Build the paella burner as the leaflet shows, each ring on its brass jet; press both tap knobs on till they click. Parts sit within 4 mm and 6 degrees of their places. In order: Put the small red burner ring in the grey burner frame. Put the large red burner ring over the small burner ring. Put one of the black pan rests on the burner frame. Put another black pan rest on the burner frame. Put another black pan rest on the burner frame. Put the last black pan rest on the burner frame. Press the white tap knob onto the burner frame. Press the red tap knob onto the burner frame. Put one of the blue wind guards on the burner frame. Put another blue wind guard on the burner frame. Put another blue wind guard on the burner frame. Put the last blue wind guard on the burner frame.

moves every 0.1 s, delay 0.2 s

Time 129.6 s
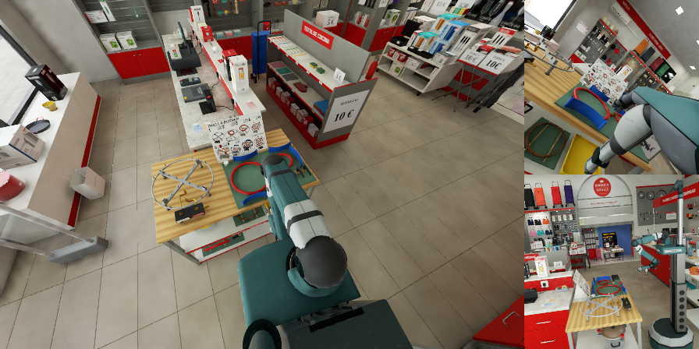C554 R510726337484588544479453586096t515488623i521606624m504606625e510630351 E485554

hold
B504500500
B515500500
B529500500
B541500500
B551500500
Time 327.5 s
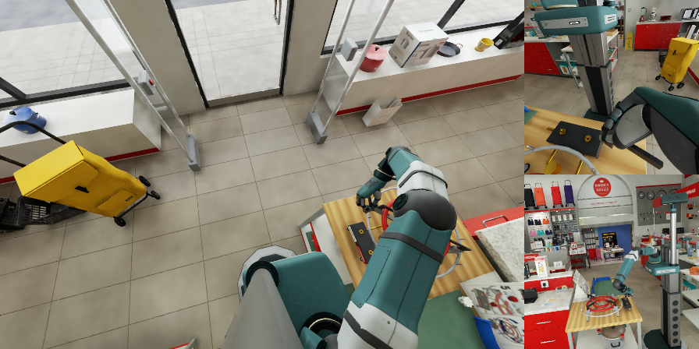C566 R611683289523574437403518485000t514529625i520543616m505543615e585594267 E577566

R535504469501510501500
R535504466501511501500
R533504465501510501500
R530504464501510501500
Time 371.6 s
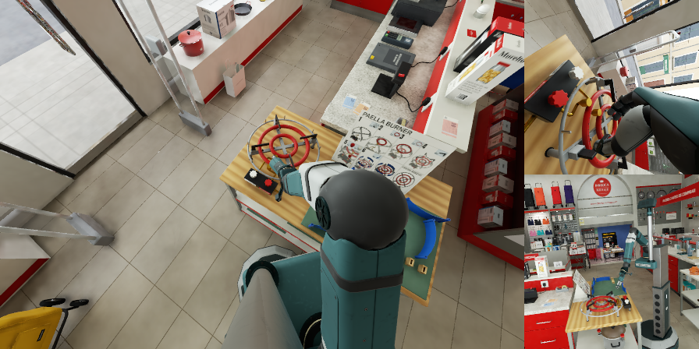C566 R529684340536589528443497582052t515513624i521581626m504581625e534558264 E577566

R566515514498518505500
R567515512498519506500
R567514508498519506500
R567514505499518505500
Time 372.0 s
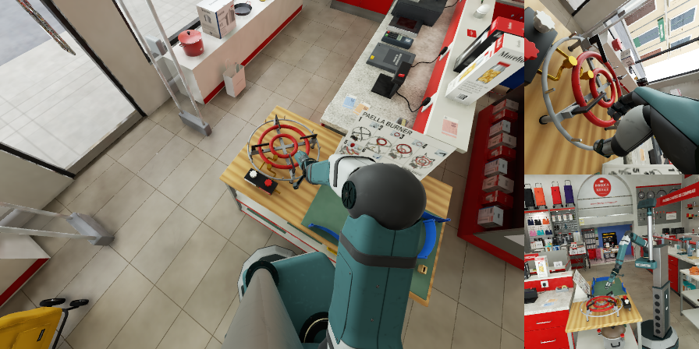C566 R552690346534593516464497593052t515513624i521581626m504581625e544564268 E577566

R568514502499518505500
R568514498499517505500
R567514495500517505500
R567513492500517505500
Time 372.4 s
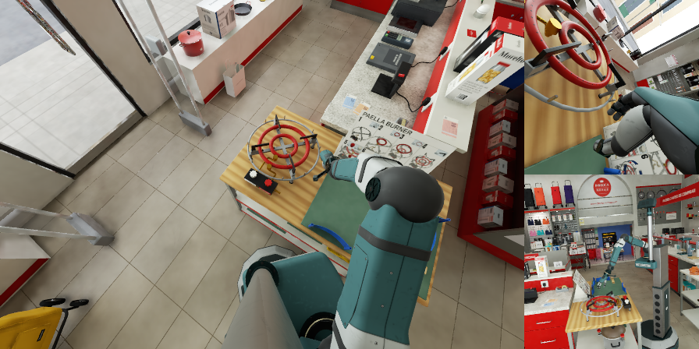C566 R584697348528596503495498600052t515513624i521581626m504581625e562574270 E577566

R567513489500517505500
R566513486500517505500
R565513483500517505500
R562512482501516504500
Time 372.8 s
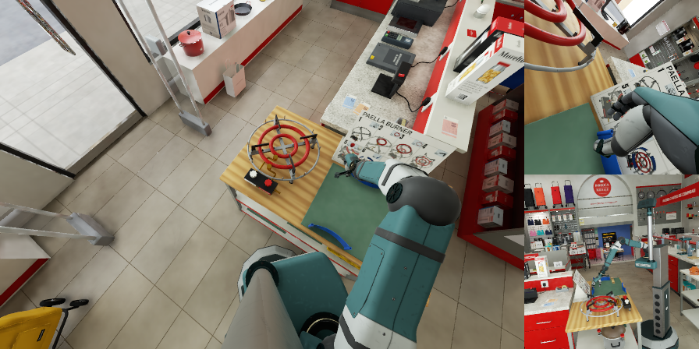C566 R612703345520598496521500598052t515513624i521581626m504581625e576583268 E577566

R549510484501512503500
R534507487500509502500
R518503492
hold
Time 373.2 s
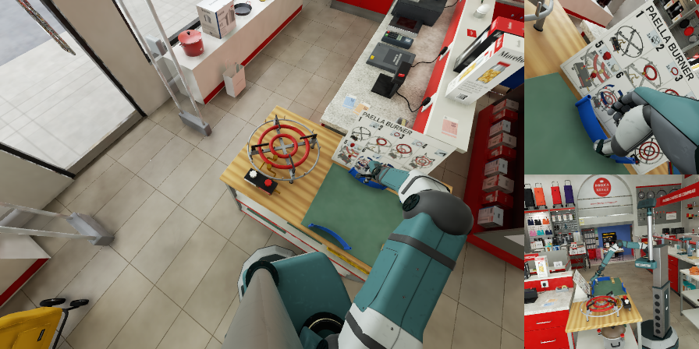C566 R635708338512599493542502591052t515513624i521581626m504581625e586591265 E577566

hold
Rt500501500i500499500m500499500
Rt500512500i500488500m500488500
hold
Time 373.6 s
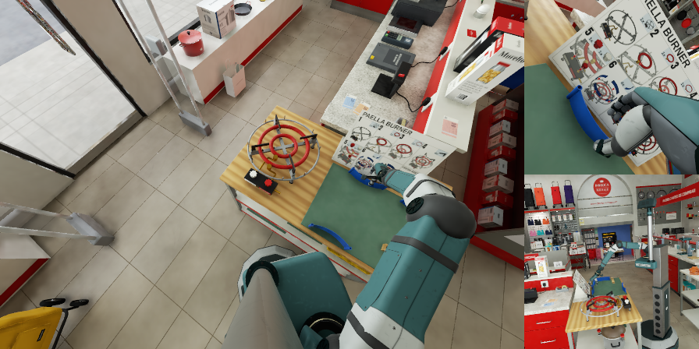C566 R638708337511599492544502590052t515513624i521580626m504581625e587591264 E577566

R500500500t500504500i500497500m500499500
Rt501516496i499490497m500496498
Rt500505499i500494499m500497500
Rt501517496i500486497m500491499
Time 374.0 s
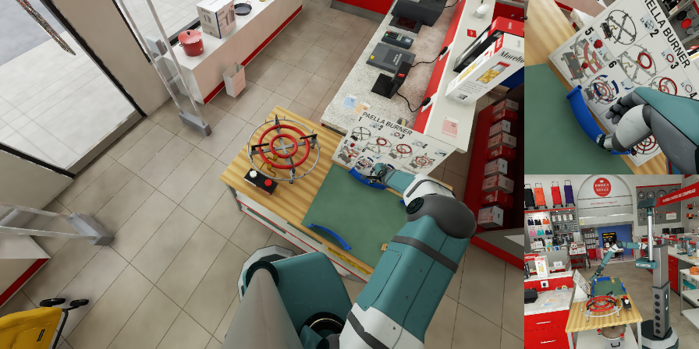C566 R638708337512599492544502590034t515523624i521571626m504573625e587591264 E577566

Rt499494502i500503501m500499501
hold
hold
R500504500
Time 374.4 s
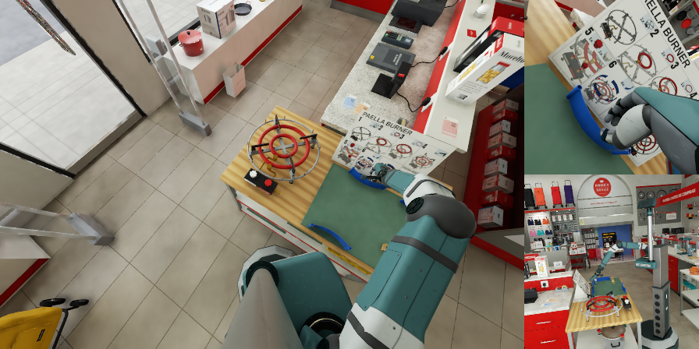C566 R638708337512599492544502590018t515532623i521563624m504567625e587591264 E577566

R499508500501501500500
R499511500
R500513500
R500514500
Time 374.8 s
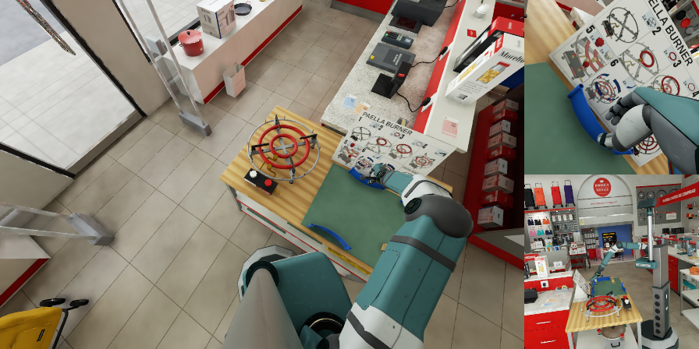C566 R638711337511599493544501590028t515525625i521568625m504568625e587593265 E577566

R500513500
R500509500
R500505500
hold
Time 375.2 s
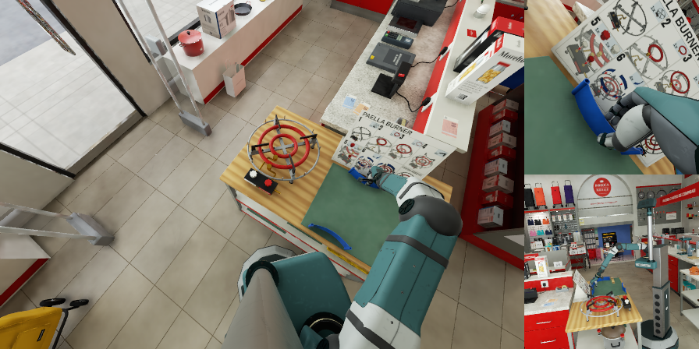C566 R638716337511599493544501590028t515525625i521568625m504568625e588597265 E577566

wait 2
Rt500506500i500496500m500495500
hold
Rt500506500i500496500m500495500
Rt500505500i500496500m500495500
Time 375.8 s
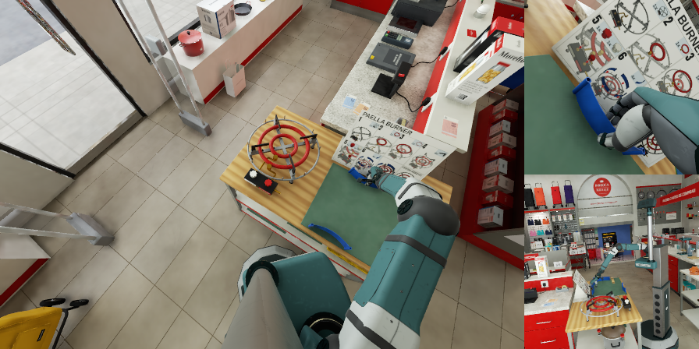C566 R638717337511599493544501590026t515526625i521567625m504567625e588598265 E577566

Rt500505500i500496500m500495500
Rt500505500i500496500m500495500
Rt500505500i500496500m500495500
Rt500505500i500496500m500495500
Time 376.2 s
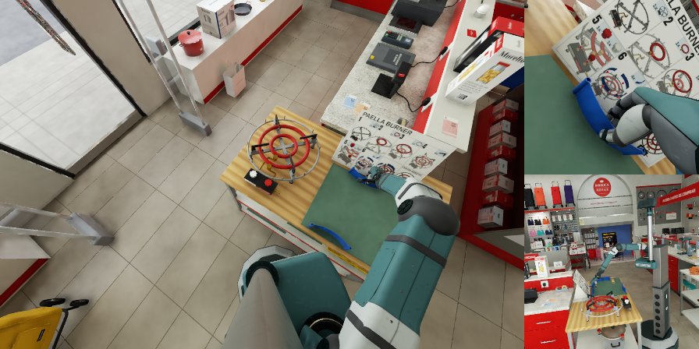C566 R638717337511599493544501590012t515534625i521561625m504560625e588598265 E577566

Rt500505500i500496500m500495500
Rt500505500i500495500m500495500
Rt500502499i500495500m500500499
Rt501507498i500498499m500498499
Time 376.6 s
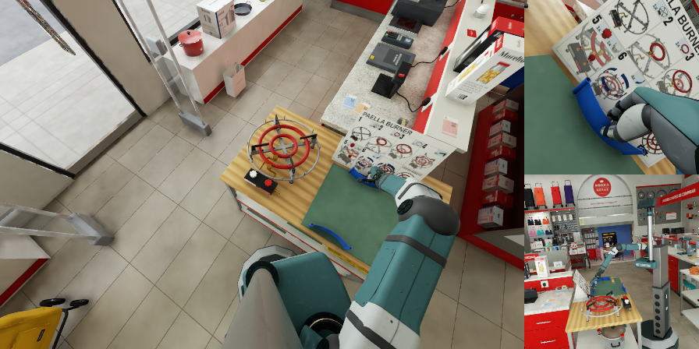C566 R638717337511599493544501590002t515539625i521557625m504555626e588598265 E577566

Rt501515495i500494497m501496498
Rt502521492i499490495m501493497
Rt502521491i499489495m501492496
R500496500i499488495
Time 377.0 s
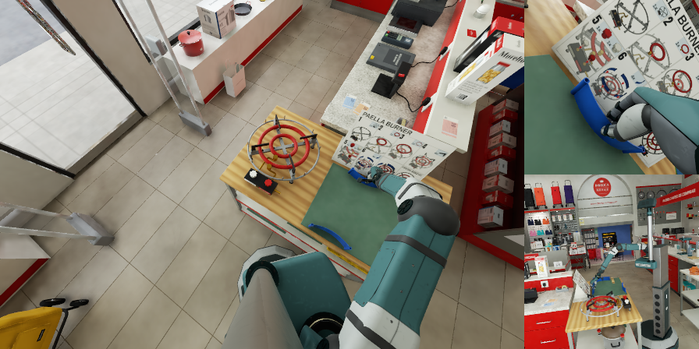C566 R638717337511599493544501590000t515541625i521555625m504554626e588598265 E577566

R500489500
R492481501500498500500
R478473504500496500500
R464470507500494500500
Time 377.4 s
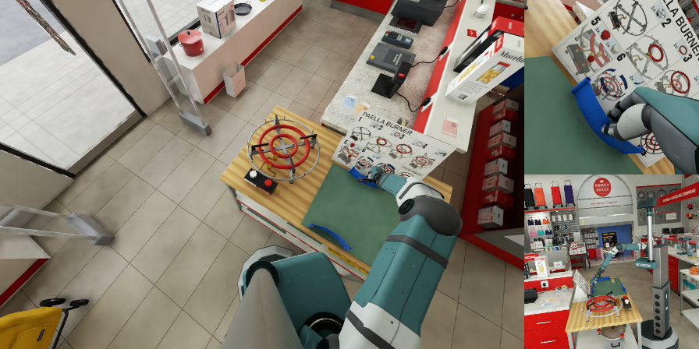C566 R638715337511599493544501590000t515542624i521555625m505554626e588597265 E577566

R453472508500493500500
R445474507500492500500
R442475505499491501500
R441475503499491501500
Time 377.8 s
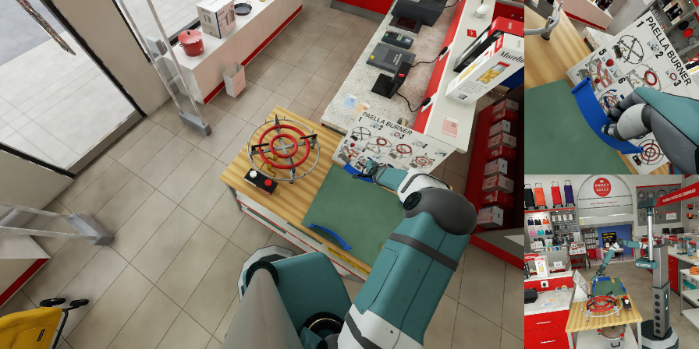C566 R624703339513599495537500593000t515542624i521555625m505554626e580583266 E577566

R441474501500490500500
R441473499500490500500
R441473496499491501500
R441473493499490501500
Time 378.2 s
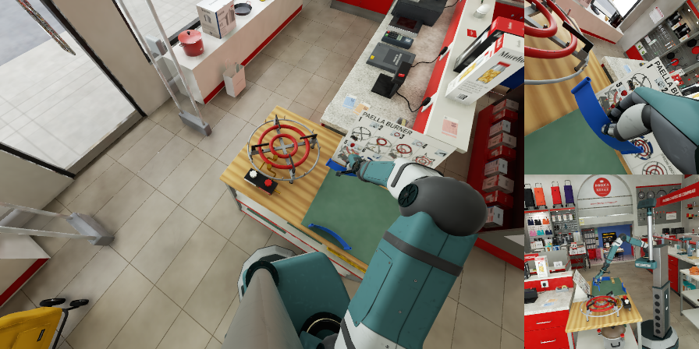C566 R596691341514599497521500598000t515542624i521555625m505554626e564566264 E577566

R441473491500490500500
R442473489500490501500
R443472486499490501500
R443471483499490501500
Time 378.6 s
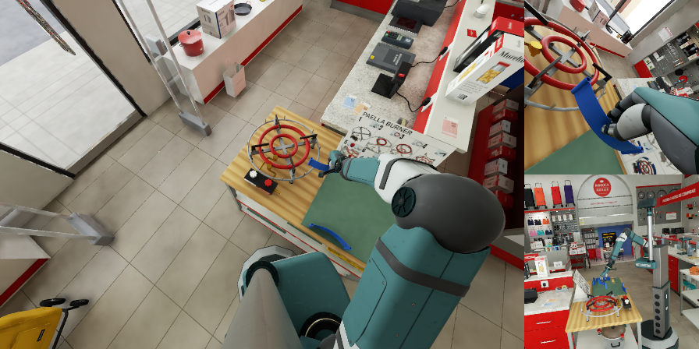C566 R574680338514599499508500600000t515542624i521555625m505554626e555556260 E577566

R444471481499489500500
R446471478500489500500
R447471476500490501500
R448471473499489501500
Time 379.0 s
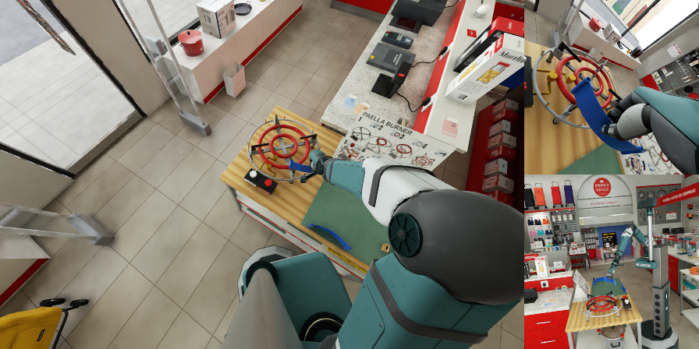C566 R551668331514599500493501600000t515542624i521555625m505554626e544545250 E577566

R450471471499489500500
R456484472499490501500
R465506476499492501500
R477524485499495501500
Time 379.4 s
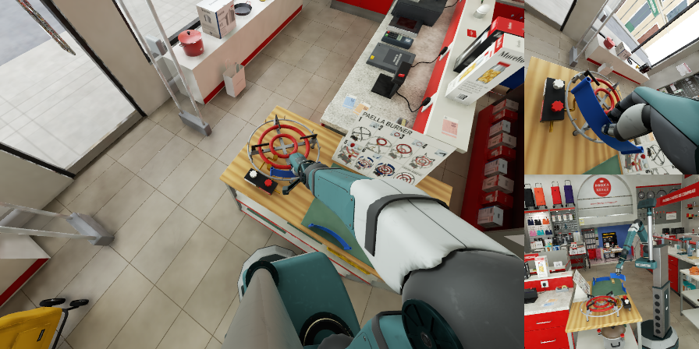C566 R528654318514599503475500597000t515542624i521555625m505554626e535534232 E577566

R488533494
R495535498500499500500
R498536499t501519492m500491495
R499535499
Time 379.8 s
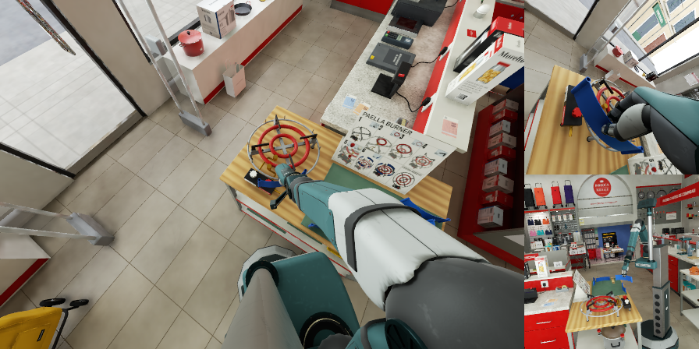C566 R520663313513599503469501595000t515542624i521555625m505554626e532536237 E577566

R499535500
R499531500
R500524499
R500514499
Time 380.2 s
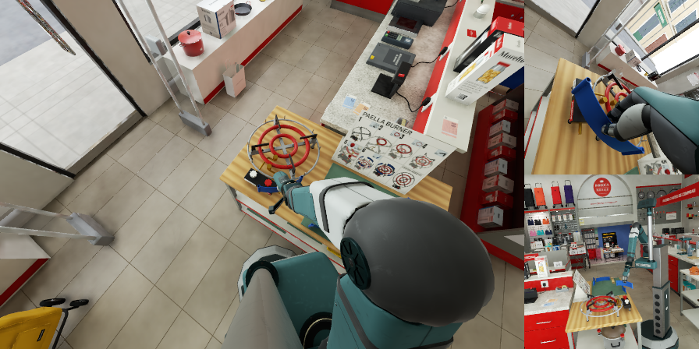C566 R519679312513599503468501595000t515542624i521555625m504554625e530545250 E577566

R500505499
R500501499
hold
hold
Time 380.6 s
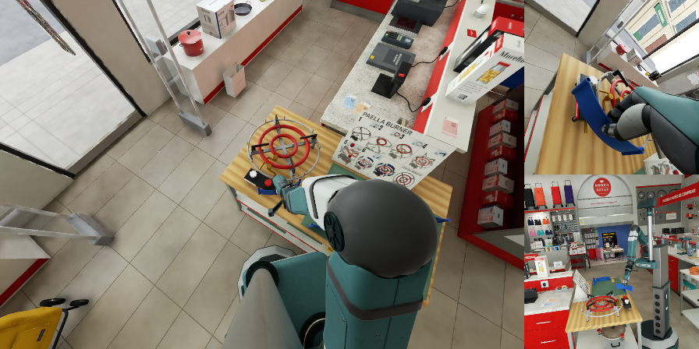C566 R519686312513599503468501595000t515542624i521555625m504554625e529550256 E577566

B500500497
B500500489
B500500478
R501500500 B500500466
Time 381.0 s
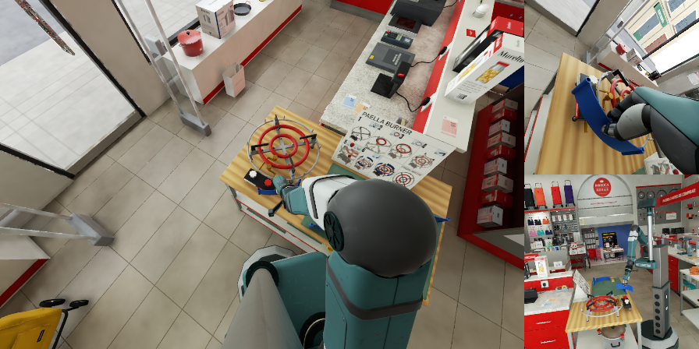C566 R519686312513599503468501595000t515542624i521555625m504554625e529550256 E577566

B500500455
R501499500 B500500446
B500500438
B500500432
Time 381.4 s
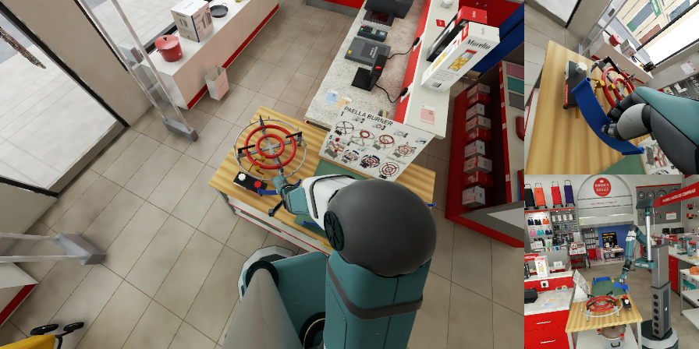C566 R520686312513599503468501595000t515542624i521555625m504554625e528550256 E577566

B500500427
R501500500 B500500424
B500500422
B500500424
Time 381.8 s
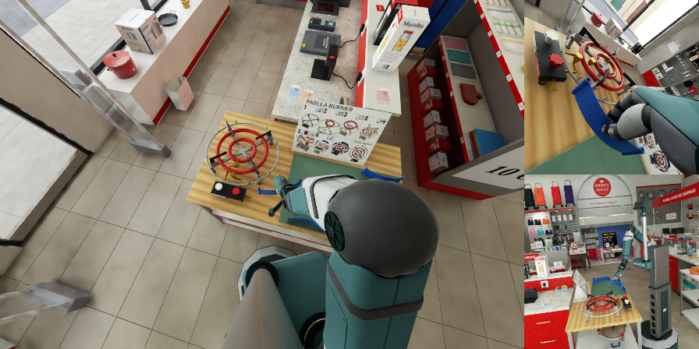C566 R520686312513599503468501595000t515542624i521555625m504554625e528550256 E577566

B500500426
B500500430
B500500436
B500500443
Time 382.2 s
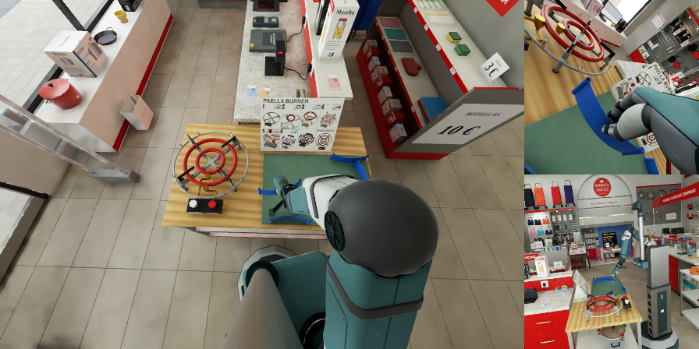C566 R520686312513599503468501595000t515542624i521555625m504554625e530550256 E577566

B500500451
R499500499 B500500462
B500500474
B500500485
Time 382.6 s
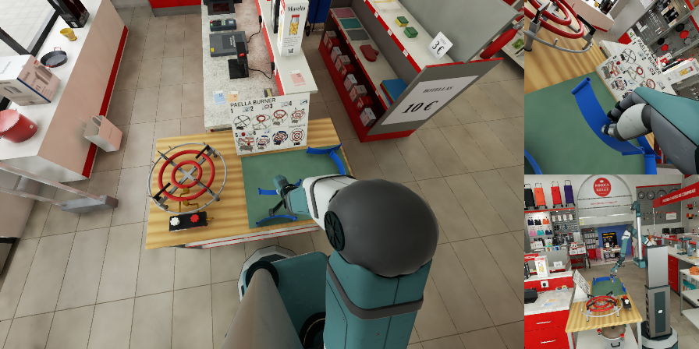C566 R520686312513599503468501595000t515542624i521555625m504554625e529550256 E577566

R499499500 B499500495
B494500500
B485500501
B476500500
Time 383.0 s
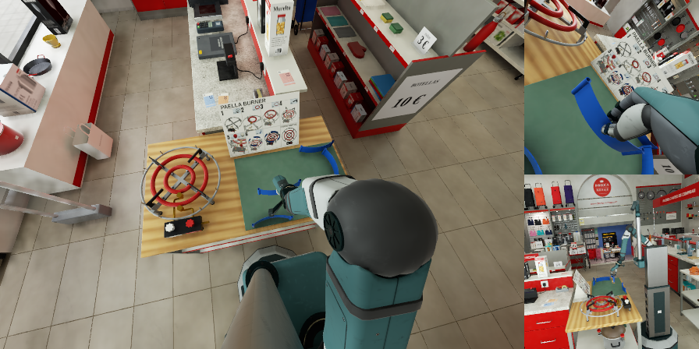C566 R519686312513599503468501595000t515542624i521555625m504554625e529550256 E577566

B468500500
B460500500
B453500500
B447500500
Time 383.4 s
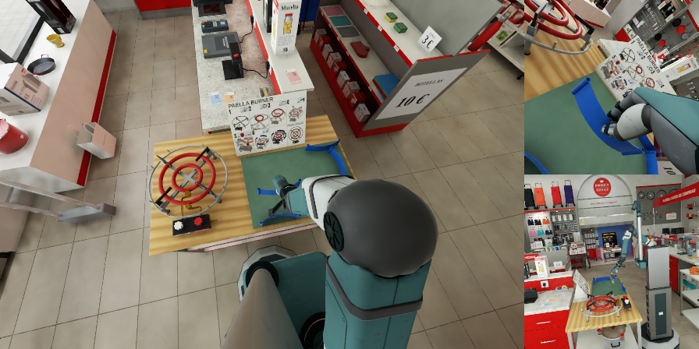C566 R519686312513599503468501595000t515542624i521555625m504554625e531550256 E577566

B441500500
B437500500
B434500500
B432500500
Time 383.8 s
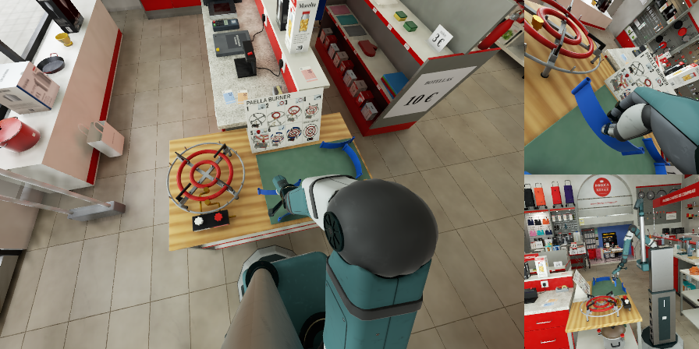C566 R519686312513599503468501595000t515542624i521555625m504554625e533550256 E577566

B431500500
B431500500
B432500500
B435500500
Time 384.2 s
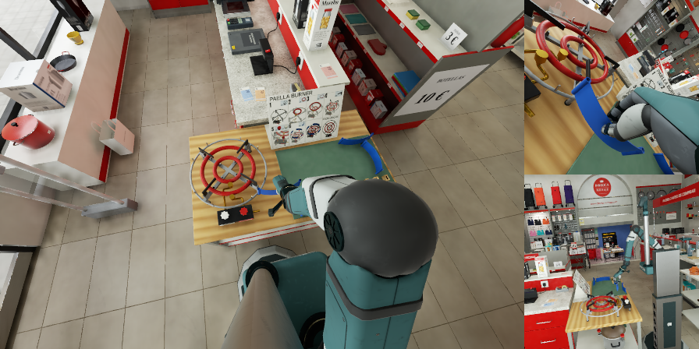C566 R519686312513599503468501595000t515542624i521555625m504554625e533550256 E577566

B438500500
B442500500
B448500500
B454500500
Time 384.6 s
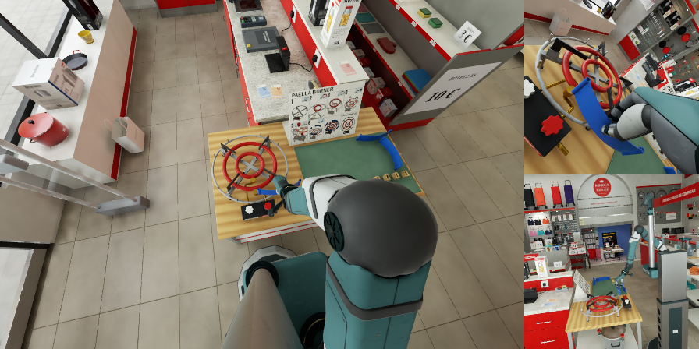C566 R519686312513599503468501595000t515542624i521555625m504554625e533550256 E577566

B462500500
Rt500518493m500492496 B470500500
B478500500
B487500500
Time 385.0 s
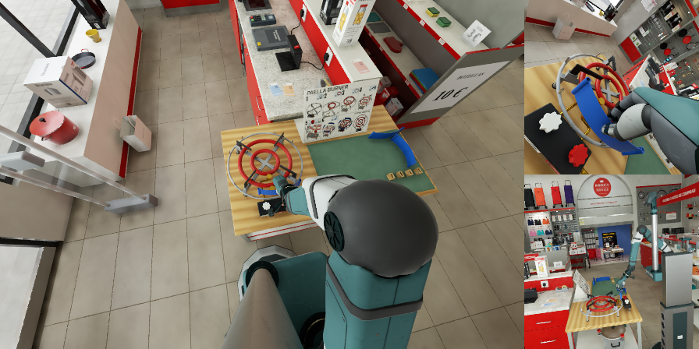C566 R520686312513599503468501595000t515542624i521555625m504554625e532550256 E577566

hold
hold
hold
hold
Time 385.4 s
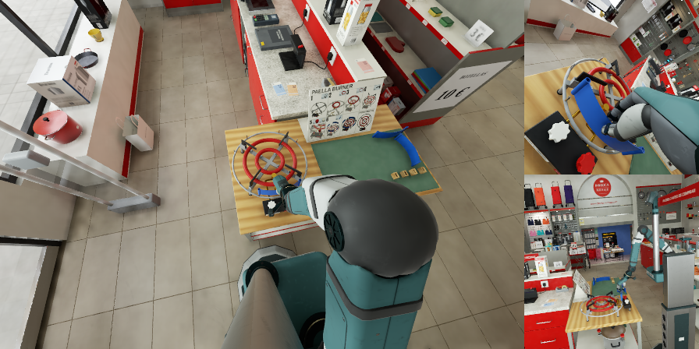C566 R519686312513599503468501595000t515541624i520555625m504554625e529550256 E577566

hold
hold
hold
R500513501503501501500
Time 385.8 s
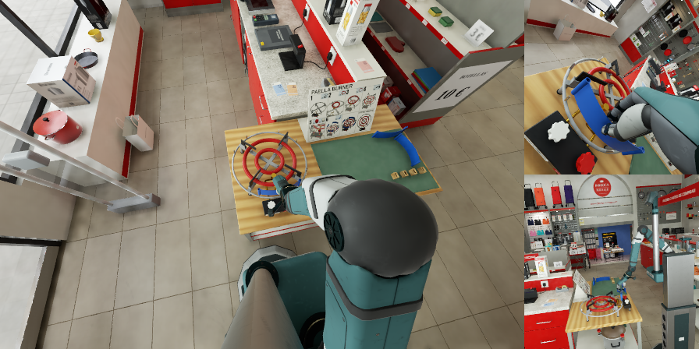C566 R519686312513599503468501595000t515541624i520555625m504554625e530550256 E577566

R499524501506502503500
R499518501
hold
hold
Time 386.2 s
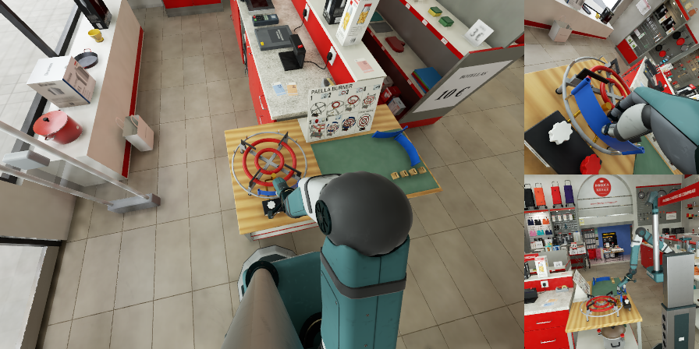C566 R519692313511599508470496595000t515541624i520555625m504554625e529554260 E577566

hold
hold
hold
R500500500
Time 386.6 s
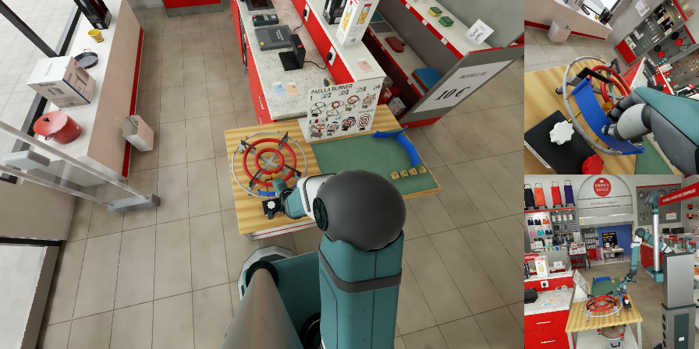C566 R519693313511599508470495595000t515541624i520555625m504554625e529556261 E577566

R500500501
hold
hold
hold
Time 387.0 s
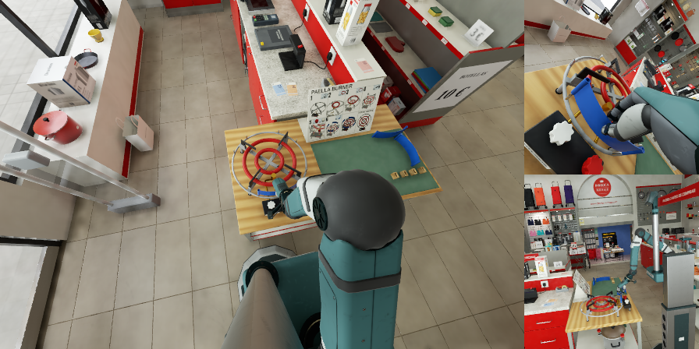C566 R519693313511599508470495595000t515541624i520555625m504554625e529556262 E577566

hold
R500501499
R500504499501501501500
R500505499
R500505499500500500500
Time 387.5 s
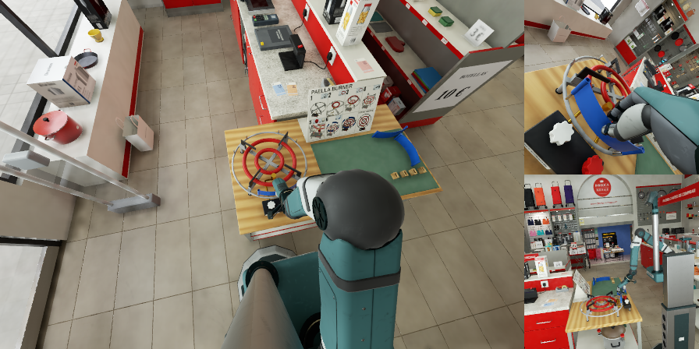C566 R519693313511599508470495595000t515541624i520555625m504554625e528556262 E577566

R500505499
R500505500
R500505500
R500505500
